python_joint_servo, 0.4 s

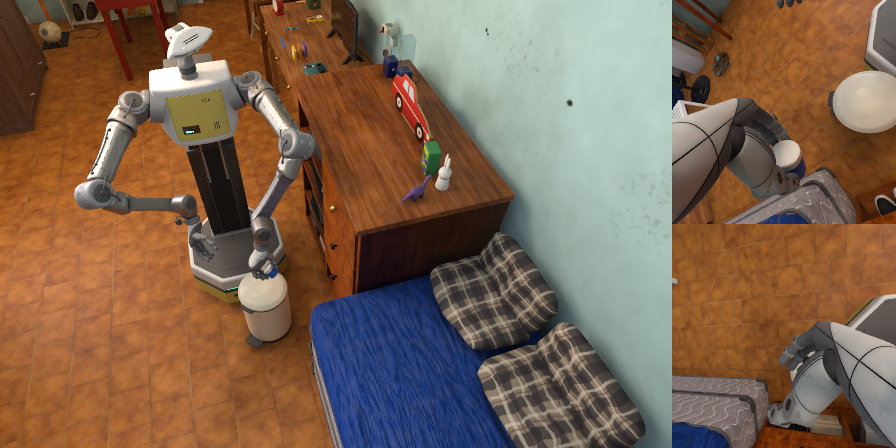R joints 67 41 -126 122 3 -62 -95, 494 -82 794, 68 58 -45, -13 -50 -86, 59, tips 12 13 134, 25 88 136, 6 89 135, -11 89 131. L joints 85 33 -125 91 73 -26 -2, 639 137 778, 15 45 -88, -8 89 45, 38, tips 14 -21 134, 25 -76 136, 7 -76 135, -11 -70 131. Torso joints 778. Camera 1747 93 2315, -63 19 -76, 29 96 0
right.servo_j([1.177, 0.715, -2.193, 2.123, 0.056, -1.079, -1.651])
right.gripper.move(0.059)
right.move_thumb(0.012, 0.013, 0.134)
right.move_index(0.025, 0.088, 0.136)
right.move_middle(0.006, 0.089, 0.135)
right.move_ring(-0.011, 0.089, 0.131)
left.servo_j([1.488, 0.578, -2.174, 1.591, 1.276, -0.455, -0.041])
left.gripper.move(0.038)
left.move_thumb(0.014, -0.021, 0.134)
left.move_index(0.025, -0.076, 0.136)
left.move_middle(0.007, -0.076, 0.135)
left.move_ring(-0.011, -0.070, 0.131)
torso.move(0.778)

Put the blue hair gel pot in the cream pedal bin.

right.servo_j([1.181, 0.719, -2.189, 2.131, 0.062, -1.082, -1.656])
left.servo_j([1.488, 0.586, -2.165, 1.600, 1.274, -0.464, -0.043])
left.gripper.move(0.023)
left.move_thumb(0.013, -0.035, 0.131)
left.move_index(0.025, -0.068, 0.133)
left.move_middle(0.006, -0.071, 0.134)
left.move_ring(-0.011, -0.071, 0.131)
torso.move(0.748)
